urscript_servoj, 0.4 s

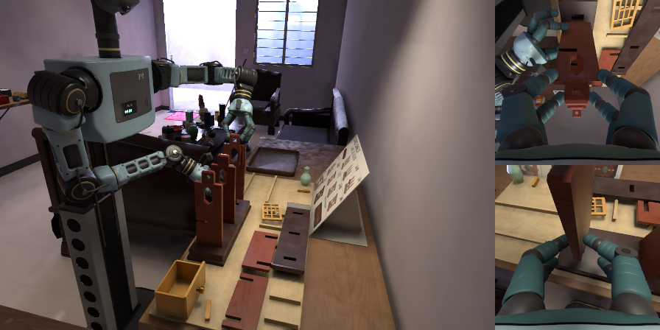R joints -13 -6 -58 99 -53 -55 141, 368 124 108, 79 23 -57, 26 -97 -3, 12, tips 19 -13 132, 19 15 131, -19 38 131, -19 -38 131. L joints 82 67 -79 120 -74 73 51, 411 151 304, 0 -47 -89, 100 0 0, 50, tips 19 33 131, 19 -33 131, -19 -24 131, -19 23 131. Torso joints 840. Base. Camera 684 -833 628, -21 90 -39, 97 24 3
servoj([-0.2352, -0.1133, -1.0037, 1.7332, -0.9302, -0.9649, 2.4605]) # right
rq_move(227) # right
set_thumb([0.019, -0.013, 0.132]) # right
set_index([0.019, 0.015, 0.131]) # right
set_middle([-0.019, 0.038, 0.131]) # right
set_ring([-0.019, -0.038, 0.131]) # right
servoj([1.4393, 1.1641, -1.3870, 2.0943, -1.2877, 1.2677, 0.8897]) # left
rq_move(140) # left
set_thumb([0.019, 0.033, 0.131]) # left
set_index([0.019, -0.033, 0.131]) # left
set_middle([-0.019, -0.024, 0.131]) # left
set_ring([-0.019, 0.023, 0.131]) # left
set_torso([0.840])
set_base([0.000, 0.000, 0.0000])

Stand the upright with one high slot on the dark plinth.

servoj([-0.2007, -0.1007, -1.0208, 1.6952, -0.9214, -0.9485, 2.5305]) # right
rq_move(229) # right
set_thumb([0.019, -0.014, 0.132]) # right
set_index([0.019, 0.014, 0.131]) # right
servoj([1.4398, 1.1496, -1.3997, 2.0991, -1.3216, 1.2746, 0.9101]) # left
rq_move(142) # left
set_index([0.019, -0.034, 0.131]) # left
set_middle([-0.019, -0.009, 0.126]) # left
set_ring([-0.019, 0.007, 0.126]) # left
